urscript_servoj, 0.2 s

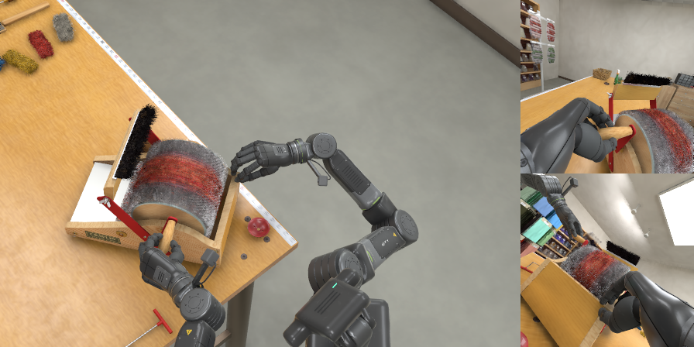R joints 138 143 -99 115 135 -59 -55, 272 -498 117, 74 30 -61, 56 23 79, 10, tips 17 37 123, 22 57 126, 4 67 125, -13 64 122, -28 56 109. L joints 123 8 -88 105 54 -49 129, 417 -230 249, 3 -80 -60, -97 12 -20, 17, tips 15 -31 124, 22 -63 126, 4 -64 126, -12 -56 122, -28 -59 109. Torso joints 227. Camera 245 399 1541, -1 -54 -84, -100 -7 6
servoj([2.4075, 2.4877, -1.7291, 2.0073, 2.3628, -1.0281, -0.9675]) # right
rq_move(228) # right
set_thumb([0.017, 0.037, 0.123]) # right
set_index([0.022, 0.057, 0.126]) # right
set_middle([0.004, 0.067, 0.125]) # right
set_ring([-0.013, 0.064, 0.122]) # right
set_little([-0.028, 0.056, 0.109]) # right
servoj([2.1436, 0.1467, -1.5424, 1.8241, 0.9436, -0.8635, 2.2479]) # left
rq_move(210) # left
set_thumb([0.015, -0.031, 0.124]) # left
set_index([0.022, -0.063, 0.126]) # left
set_middle([0.004, -0.064, 0.126]) # left
set_ring([-0.012, -0.056, 0.122]) # left
set_little([-0.028, -0.059, 0.109]) # left
set_torso([0.227])

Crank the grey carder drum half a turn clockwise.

servoj([2.4060, 2.4845, -1.7397, 2.0050, 2.3570, -1.0292, -0.9688]) # right
rq_move(255) # right
set_thumb([0.015, 0.041, 0.123]) # right
set_index([0.021, 0.051, 0.124]) # right
set_middle([0.004, 0.065, 0.125]) # right
set_ring([-0.013, 0.062, 0.122]) # right
set_little([-0.028, 0.057, 0.109]) # right
servoj([2.1407, 0.1470, -1.5335, 1.8876, 0.9114, -0.9073, 2.3019]) # left
rq_move(250) # left
set_thumb([0.017, -0.056, 0.114]) # left
set_index([0.020, -0.045, 0.119]) # left
set_middle([0.005, -0.054, 0.122]) # left
set_ring([-0.012, -0.057, 0.122]) # left
set_little([-0.027, -0.059, 0.109]) # left
